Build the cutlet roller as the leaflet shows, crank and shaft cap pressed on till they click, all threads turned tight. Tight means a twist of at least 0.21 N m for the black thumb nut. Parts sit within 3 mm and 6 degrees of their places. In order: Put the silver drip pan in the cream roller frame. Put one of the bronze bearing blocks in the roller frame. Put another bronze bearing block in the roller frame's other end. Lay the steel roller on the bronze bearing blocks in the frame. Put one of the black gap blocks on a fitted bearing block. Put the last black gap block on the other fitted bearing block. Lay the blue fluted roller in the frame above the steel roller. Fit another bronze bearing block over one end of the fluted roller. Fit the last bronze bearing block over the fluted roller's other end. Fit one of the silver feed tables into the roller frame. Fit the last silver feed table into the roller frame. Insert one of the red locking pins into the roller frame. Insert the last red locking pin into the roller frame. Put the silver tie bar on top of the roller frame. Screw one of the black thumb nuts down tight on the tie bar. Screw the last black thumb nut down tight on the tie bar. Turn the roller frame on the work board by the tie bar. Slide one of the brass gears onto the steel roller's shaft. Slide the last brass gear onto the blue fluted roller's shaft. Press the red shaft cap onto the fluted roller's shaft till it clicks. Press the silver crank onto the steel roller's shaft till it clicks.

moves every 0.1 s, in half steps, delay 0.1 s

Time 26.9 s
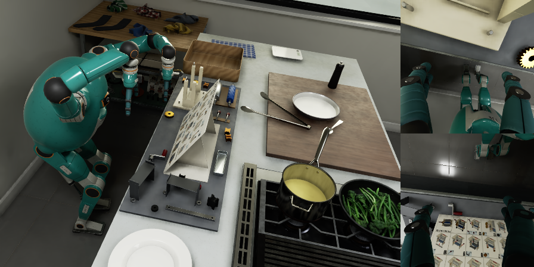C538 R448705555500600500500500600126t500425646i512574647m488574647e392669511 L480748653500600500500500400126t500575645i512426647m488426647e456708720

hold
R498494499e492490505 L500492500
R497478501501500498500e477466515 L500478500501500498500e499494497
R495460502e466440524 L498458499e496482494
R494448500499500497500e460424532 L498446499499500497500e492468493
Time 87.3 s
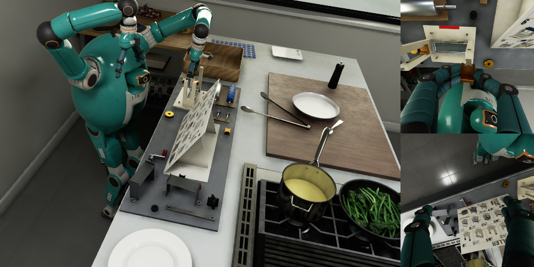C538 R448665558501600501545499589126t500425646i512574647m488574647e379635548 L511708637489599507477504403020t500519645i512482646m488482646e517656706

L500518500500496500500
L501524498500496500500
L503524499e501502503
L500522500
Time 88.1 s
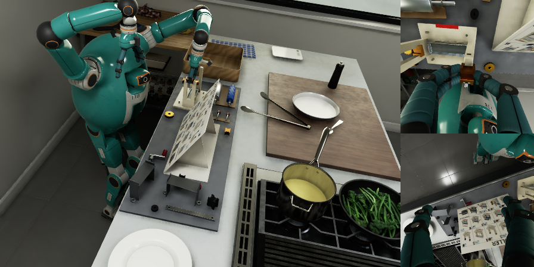C538 R448665558501600501545499589126t500425646i512574647m488574647e379635548 L511716636489599507480505402020t500519645i512482646m488482646e518658707

L500542500
L500552500
L500556500498500499500
L500556500
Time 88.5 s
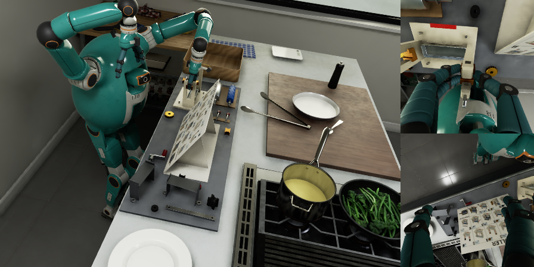C538 R448665558501600501545499589126t500425646i512574647m488574647e379635548 L511726636489599507480505402020t500519645i512482646m488482646e520662706

L500552500
L498548499
L500536500e505510498
L500526500e503506499
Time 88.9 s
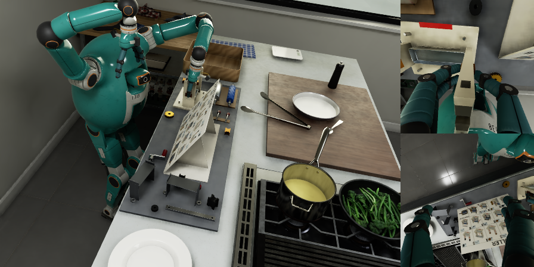C538 R448665558501600501545499589126t500425646i512574647m488574647e379635548 L511737636489599506481504402020t500519645i512482646m488482646e522668706

L500514500e503504499
L500506500e500502500
L500504500
hold
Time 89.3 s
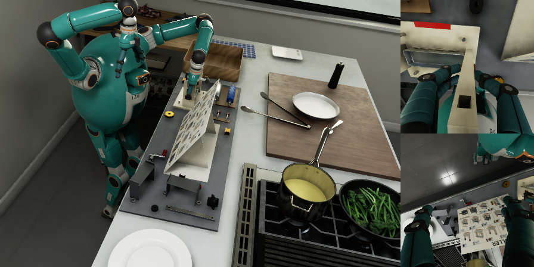C538 R448665558501600501545499589126t500425646i512574647m488574647e379635548 L511740636489599506481504402020t500519645i512482646m488482646e523669705

hold
hold
Lt500487495i500510497m500509497
Lt500496499i500503499m500503499
Lt500501500i500499500m500499500
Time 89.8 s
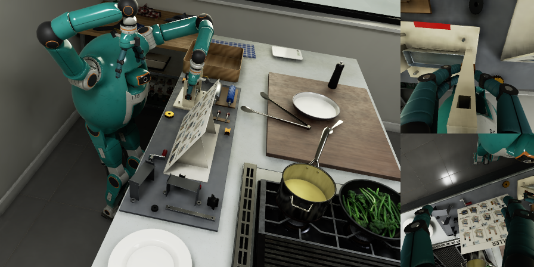C538 R448665558501600501545499589126t500425646i512574647m488574647e379635548 L511740636489599506481504402020t500519645i512482646m488482646e523669705

Lt500502500i500498500m500498500
Lt500503500i500497500m500497500
Lt500504500i500496500m500496500
Lt500504500i500495500m500496500
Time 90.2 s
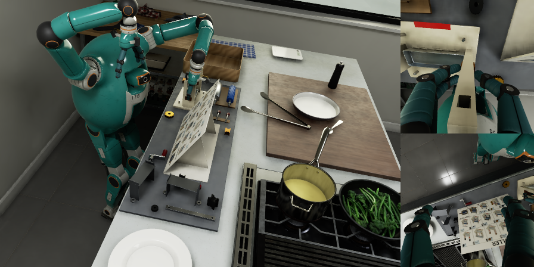C538 R448665558501600501545499589126t500425646i512574647m488574647e379635548 L511740636489599506481504402025t500521645i512480647m488479646e523669705

Lt500503500
hold
Lm500499500
hold
L500488500
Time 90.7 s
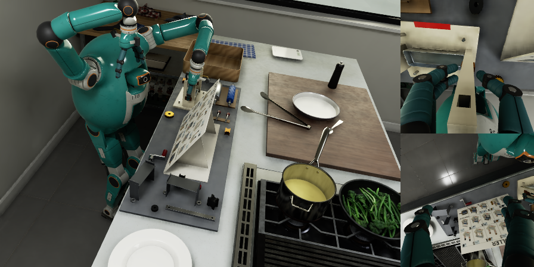C538 R448665558501600501545499589126t500425646i512574647m488574647e379635548 L511740636489599506481504402033t500526645i512475647m488476646e523669705

L500474500
L500452500
L500436500
L500422500
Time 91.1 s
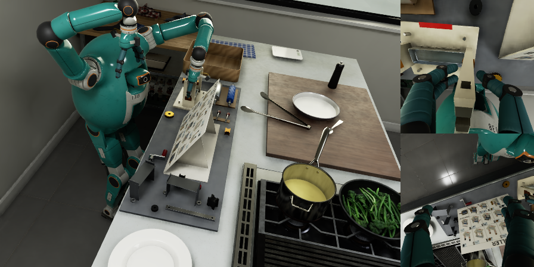C538 R448665558501600501545499589126t500425646i512574647m488574647e379635548 L511734636489599506481504402034t500526645i512475647m488475646e522666706

L500420500
L500422500e485466501
L503430499e484466498
L502446501
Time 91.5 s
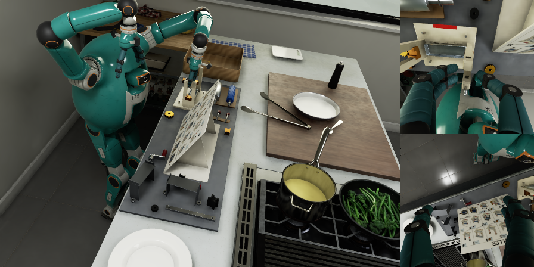C538 R448665558501600501545499589126t500425646i512574647m488574647e379635548 L511717636489599506481504402034t500526645i512475647m488475646e519660707

L500464500
L500484500
hold
hold
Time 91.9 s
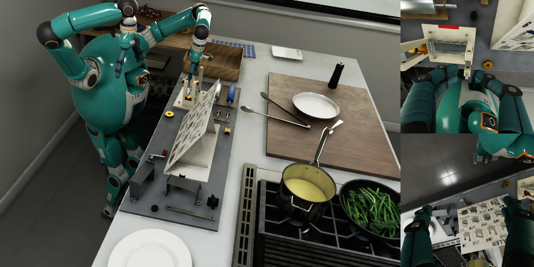C538 R448665558501600501545499589126t500425646i512574647m488574647e379635548 L511709636489599506481504402034t500526645i512475647m488475646e517656707

hold
L508500507500492500500t500509500i500492500m500492500
L517502517501484498500i500491500m500491500
L533504531503470497500
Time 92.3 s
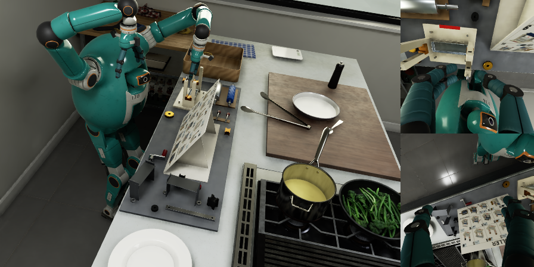C538 R448665558501600501545499589126t500425646i512574647m488574647e379635548 L512709637489599506484504401041t500530646i512471647m488472646e517656707

L546506543504458495500
L559506554503446492500
L565508560503440492500t500501500
L567514561503438492500
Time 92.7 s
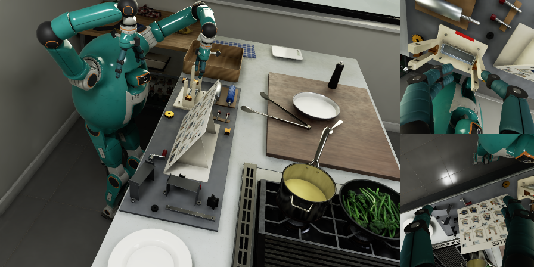C538 R448665558501600501545499589126t500425646i512574647m488574647e379635548 L523710647491600504519506402051t500535645i512466647m488466646e516657716

L565522560503438492500
L565530560503436492500e489510543
L562536557503436492500e488510538
L560542556501436492500e491516535
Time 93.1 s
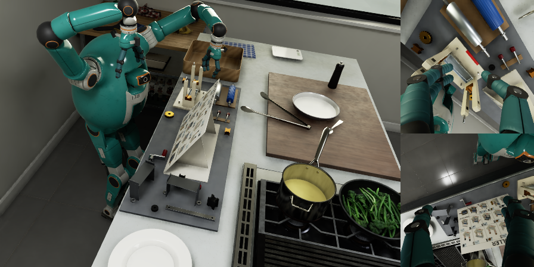C538 R448665558501600501545499589126t500425646i512574647m488574647e379635548 L538716660494600503562506422052t500535645i512466647m488466646e513660726

L557546553500436494500e493516530
L549560546500438494500
L538562535500442494500
L523564524500452496500
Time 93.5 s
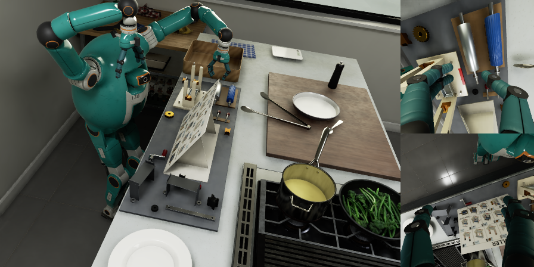C538 R448665558501600501545499589126t500425646i512574647m488574647e379635548 L549727671498600501591502459052t500535645i512466647m488466646e512664733

L512564513500464496500
L504552506499478497500
L500534500498490499500
L500516500500496500500
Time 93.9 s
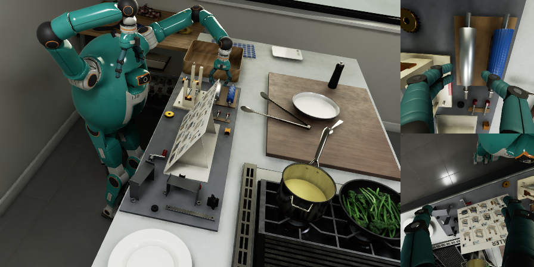C538 R448665558501600501545499589126t500425646i512574647m488574647e379635548 L552739673500600500598500482052t500535645i512466647m488466646e513668735

L500506500
L500502500
hold
hold
hold
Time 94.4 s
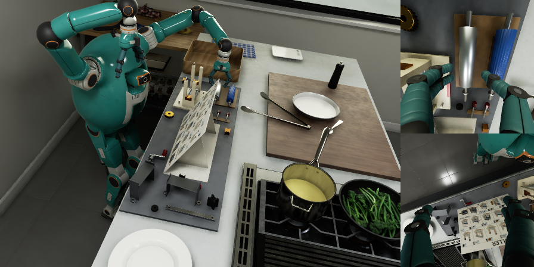C538 R448665558501600501545499589126t500425646i512574647m488574647e379635548 L552740673500600500598500483052t500535645i512466647m488466646e513669735

L500504500
L500508500
L499516502
L497522501498500499500
L498526499
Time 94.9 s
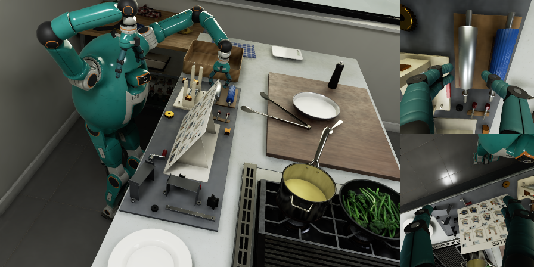C538 R448665558501600501545499589126t500425646i512574647m488574647e379635548 L552742673500600500598500482052t500535645i512466647m488466646e514669735

L499526502
L499526502
L500526500
L500526500
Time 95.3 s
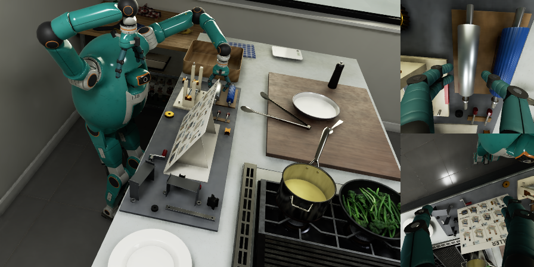C538 R448665558501600501545499589126t500425646i512574647m488574647e379635548 L552748674500600499598500483052t500535645i512466647m488466646e514671735

L500522500498500499500
L499516502
L499510502
L500506500
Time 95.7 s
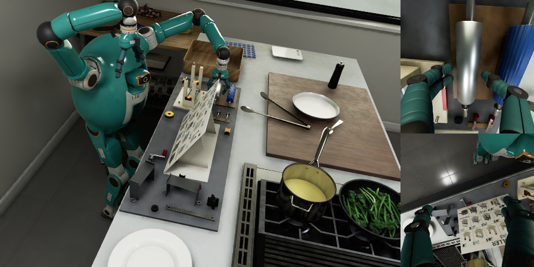C538 R448665558501600501545499589126t500425646i512574647m488574647e379635548 L552753674500600499598500483052t500535645i512466647m488466646e515673735

hold
hold
hold
Lt500495500i500505500m500505500
hold
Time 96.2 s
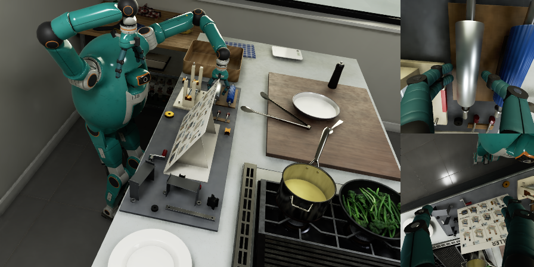C538 R448665558501600501545499589126t500425646i512574647m488574647e379635548 L552753674500600499598500483052t500535645i512466647m488466646e515673735

Lt500495500i500505500m500505500
Lt500495500i500506500m500505500
Lt500495500i500506500m500505500
Lt500495500i500506500m500505500
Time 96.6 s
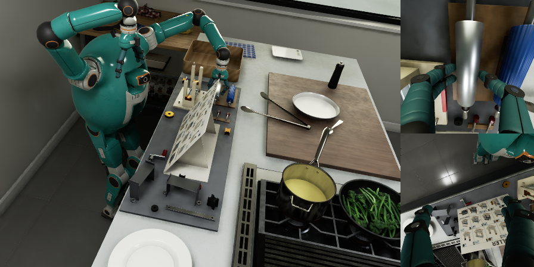C538 R448665558501600501545499589126t500425646i512574647m488574647e379635548 L552753674500600499598500483039t500529646i512473647m488473646e515673735

Lt500499500i500501500m500501500
Lt500489497i500509497m500508498
Lt500478492i500518494m500516495
Lt500470487i500524491m500523492
L500496500
L500490500t500471487i500524491m500523492
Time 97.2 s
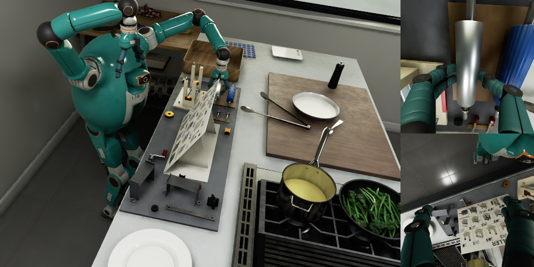C538 R448665558501600501545499589126t500425646i512574647m488574647e379635548 L552754674500600499598500483034t500525645i512475646m488475646e515673735

L500476500
L501458498e491478501
L501444498500502500500
L500432500500506500500
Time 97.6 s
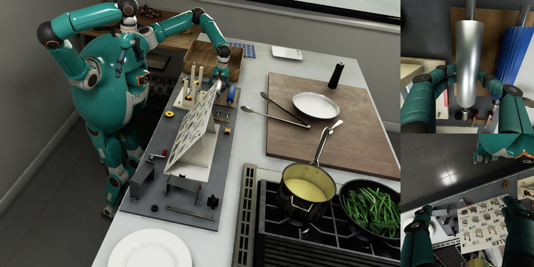C538 R448665558501600501545499589126t500425646i512574647m488574647e379635548 L552748674500600498598500482033t500525645i512475646m488475646e514671735

L500434500500514500500
L501442498500522500500
L501454498502528501500
L500462500502534501500
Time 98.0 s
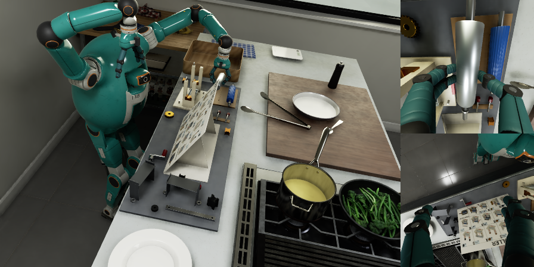C538 R448665558501600501545499589126t500425646i512574647m488574647e379635548 L552735674500600498595500470033t500525645i512475646m488475646e512668736

L500466500500536500500
L500470500501536498500
L500470500501536498500
L500470500500536500500
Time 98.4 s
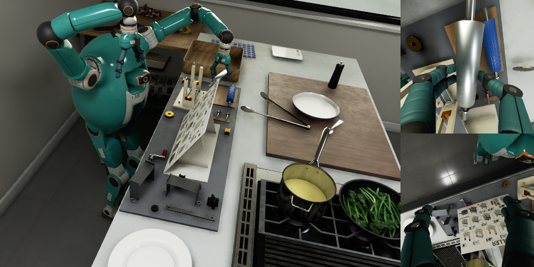C538 R448665558501600501545499589126t500425646i512574647m488574647e379635548 L552729674500600499584499446033t500525645i512475646m488475646e511666736

L498468499500538500500
L496470499500538500500
L492472497500536500500
L489474494500536500500e496490499
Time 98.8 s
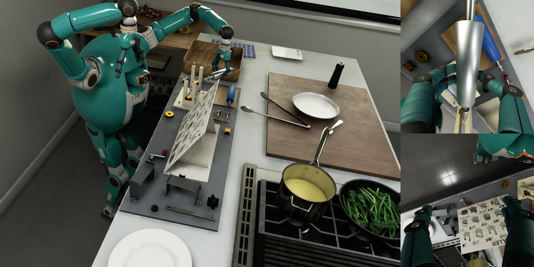C538 R448665558501600501545499589126t500425646i512574647m488574647e379635548 L551723674500600499565499424033t500525645i512475646m488475646e511665737

L486474493500536500500e496490499
L483474494501536498500e496490499
L485474494501536498500e496492500
L483474494500536500500e496492499
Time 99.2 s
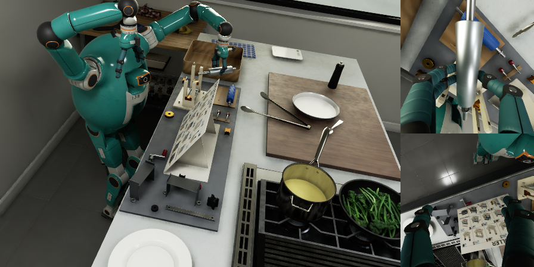C538 R448665558501600501545499589126t500425646i512574647m488574647e379635548 L548718672500600499542499409033t500525645i512475646m488475646e510664737

L483474494500536500500
L483476494500538500500
L483478494502536501500
L484474492502536501500
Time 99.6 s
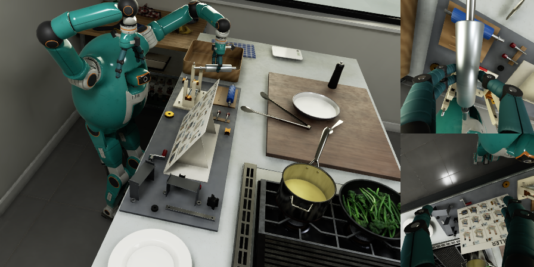C538 R448665558501600501545499589126t500425646i512574647m488574647e379634548 L545714671500600499516499401033t500525645i512475646m488475646e509663737

L484474492500536500500
L483474494500536500500
L485474494500536500500
L483474494500538500500
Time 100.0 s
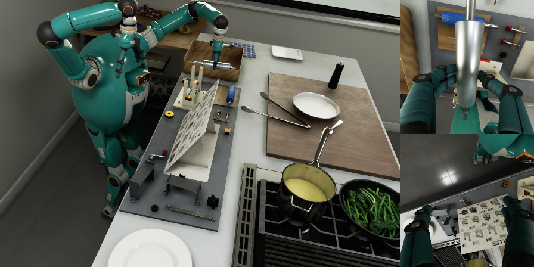C538 R448665558501600501545499589126t500425646i512574647m488574647e379634548 L541709670500600500489500401033t500525645i512475646m488475646e509662736

L487480495500530500500
hold
hold
L500496500
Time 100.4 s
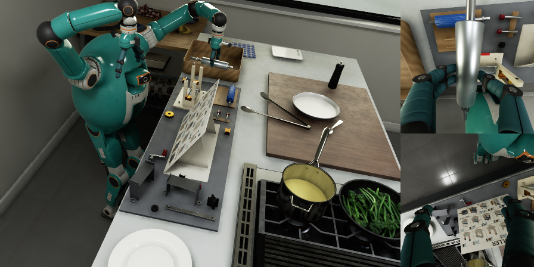C538 R448665558501600501545499589126t500425646i512574647m488574647e379634548 L539706669500600500472500404033t500525645i512475646m488475646e509661736

hold
L496492499500508500500
L489482496500524500500
L483476494500534500500e495486496
L484474492500536500500
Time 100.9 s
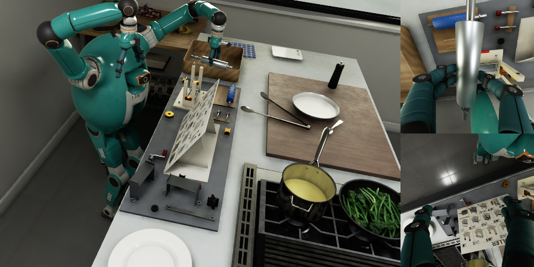C538 R448665558501600501545499589126t500425646i512574647m488574647e379635548 L538704668500600500461500408033t500525645i512475646m488475646e509661735

L483476494500536500500
L483476494498536499500
L481484493498536499500
L477490492500538500500
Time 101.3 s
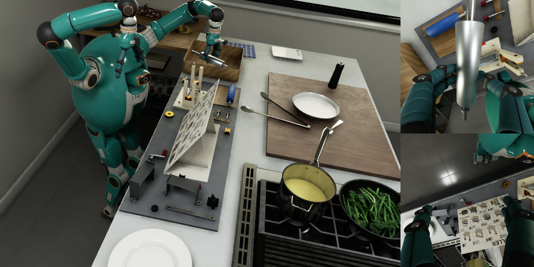C538 R448665558501600501545499589126t500425646i512574647m488574647e379635548 L534700667500600499438499422033t500525645i512475646m488475646e509659735

L476496491502538501500
L476498491500536500500
L476502491500536500500
L476504491500536500500
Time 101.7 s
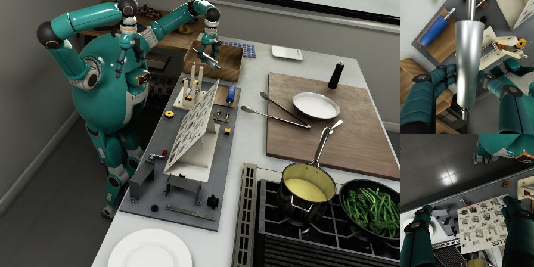C538 R448665558501600501545499589126t500425646i512574647m488574647e379635548 L529700665500600500418500442033t500525645i512475646m488475646e509659734

L474504490500536500500
L474504490499536502500e498496499
L474502490499538502500
L476502491500536500500
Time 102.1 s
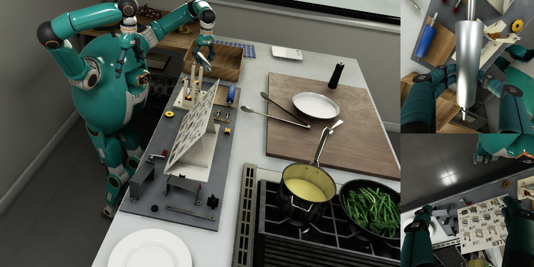C538 R448665558501600501545499589126t500425646i512574647m488574647e379635548 L524702663500600500406500467033t500525645i512475646m488475646e509659734

L476504491500536500500
L476504491498536499500
L477506492500536500500
L481510493499536502500
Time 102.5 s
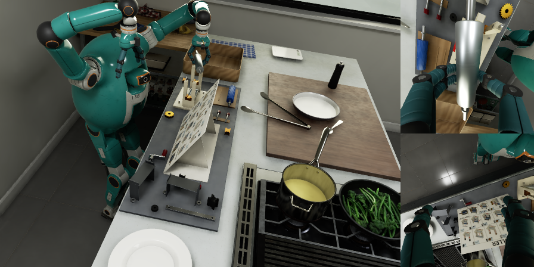C538 R448665558501600501545499589126t500425646i512574647m488574647e379635548 L518703661500600500400500494033t500525645i512475646m488475646e510660733

L485514494499534502500
L491516497500528500500
L496514499500520500500e500500500
L498512499500512500500
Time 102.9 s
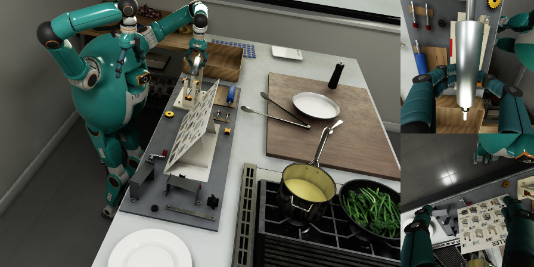C538 R448665558501600501545499589126t500425646i512574647m488574647e379635548 L516707660500600500401500517033t500525645i512475646m488475646e511661733

L498506499498506499500
hold
L500498500500500500500
hold
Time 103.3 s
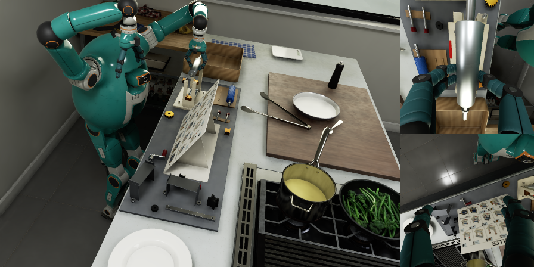C538 R448665558501600501545499589126t500425646i512574647m488574647e379635548 L516709660500600500402500521033t500525645i512475646m488475646e511661733

hold
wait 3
L498500499
L498506499498502499500
L498518499
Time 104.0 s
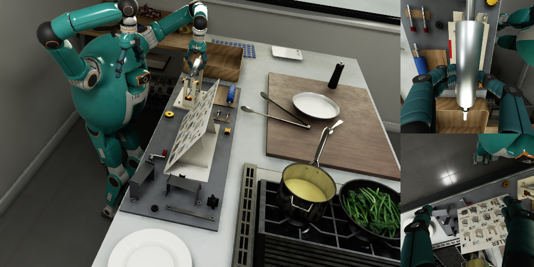C538 R448665558501600501545499589126t500425646i512574647m488574647e379635548 L516709660500600500402500521033t500525645i512475646m488475646e511661733

L498526499498500499500
L497534501497500501500
L498542499
L498548499
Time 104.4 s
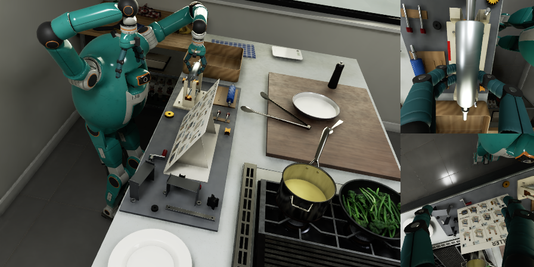C538 R448665558501600501545499589126t500425646i512574647m488574647e379635548 L515716660500600499402500522033t500525645i512475646m488475646e511664734

L498552499
L500552500
L500550500e504512500
L498536499
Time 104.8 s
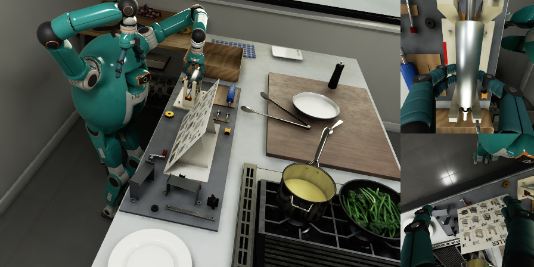C538 R448665558501600501545499589126t500425646i512574647m488574647e379635548 L516728660500600499402500522033t500525645i512475646m488475646e513668735

L498518499
L498508499
L500502500
hold
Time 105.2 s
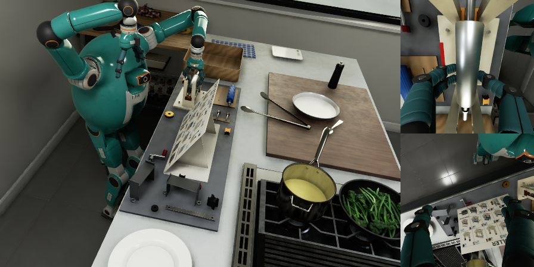C538 R448665558501600501545499589126t500425646i512574647m488574647e379634548 L515734660500600499402500522033t500525645i512475646m488475646e514670734

hold
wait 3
L500498500
hold
L500502500501500498500
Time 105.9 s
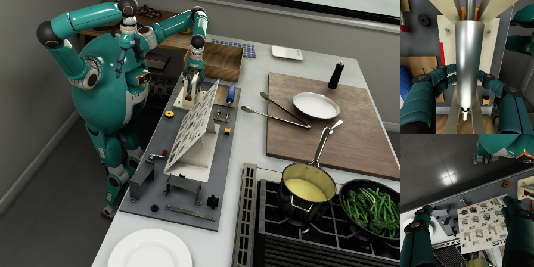C538 R448665558501600501545499589126t500425646i512574647m488574647e379634548 L516734660500600499402500522033t500525645i512475646m488475646e514670734

L500504500
L500508500
L500508500
L500510500
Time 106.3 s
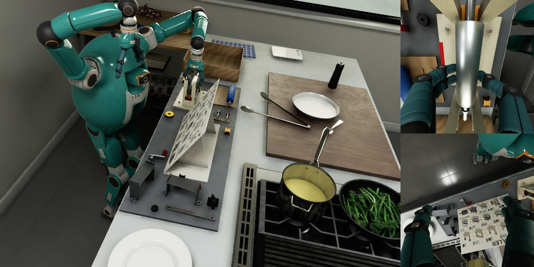C538 R448665558501600501545499589126t500425646i512574647m488574647e379634548 L516736660501600499402501522033t500525645i512475646m488475646e514670734

L498510499
L498512499
L500510500
L499506502
